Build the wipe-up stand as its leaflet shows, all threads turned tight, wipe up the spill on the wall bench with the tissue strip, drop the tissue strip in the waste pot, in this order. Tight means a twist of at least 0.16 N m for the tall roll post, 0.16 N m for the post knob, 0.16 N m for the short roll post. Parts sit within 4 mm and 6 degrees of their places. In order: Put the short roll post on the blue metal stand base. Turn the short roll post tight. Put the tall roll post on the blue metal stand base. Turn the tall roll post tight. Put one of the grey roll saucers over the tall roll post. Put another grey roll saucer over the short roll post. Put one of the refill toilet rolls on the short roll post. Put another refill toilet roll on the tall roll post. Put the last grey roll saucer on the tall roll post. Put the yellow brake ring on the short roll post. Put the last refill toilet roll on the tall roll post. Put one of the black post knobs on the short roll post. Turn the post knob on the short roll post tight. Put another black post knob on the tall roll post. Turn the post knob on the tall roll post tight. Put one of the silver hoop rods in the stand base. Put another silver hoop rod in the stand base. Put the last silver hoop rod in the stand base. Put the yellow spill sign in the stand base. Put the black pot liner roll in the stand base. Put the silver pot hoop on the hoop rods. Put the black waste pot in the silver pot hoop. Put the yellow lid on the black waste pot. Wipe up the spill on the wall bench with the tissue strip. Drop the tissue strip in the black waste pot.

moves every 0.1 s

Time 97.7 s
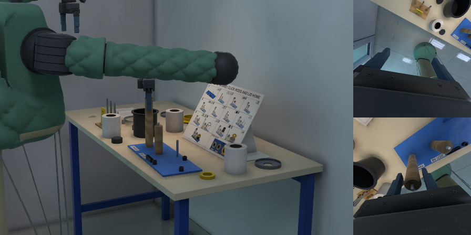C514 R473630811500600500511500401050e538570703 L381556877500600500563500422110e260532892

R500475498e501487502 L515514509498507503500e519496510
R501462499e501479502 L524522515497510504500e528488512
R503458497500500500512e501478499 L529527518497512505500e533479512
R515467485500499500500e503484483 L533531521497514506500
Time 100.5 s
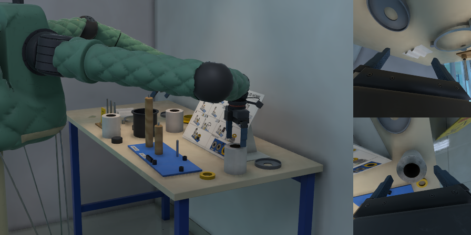C514 R558646739499600500534500406108e524566619 L480650950451575545431499428110e395554896

L531525524506514504500e540548473
R498498500 L523520519505511503500
L517513515505508501500
L512508511504506500500
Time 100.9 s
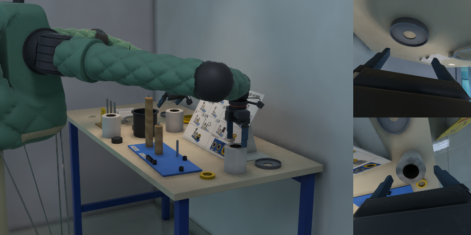C514 R558646739500600500534500406108e524565619 L491660958456569557420499439110e406567889

L507504507502504500500
hold
hold
hold
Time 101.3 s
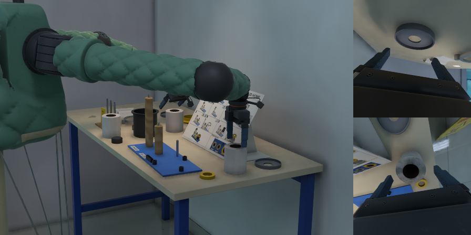C514 R558646738500600500534500406108e524565619 L493661960458568560418500442110e408569887

hold
hold
R498498501
R498498502
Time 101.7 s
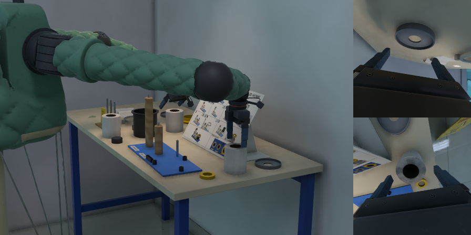C514 R558646739500600500534500406108e524565619 L493661960458568560418500442110e408569887

hold
hold
hold
hold
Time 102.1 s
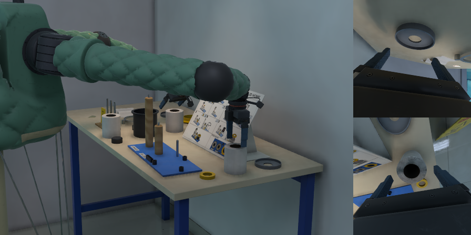C514 R558646739500600500534500406108e524565619 L494661960458568560418500442110e408569887

hold
hold
hold
hold
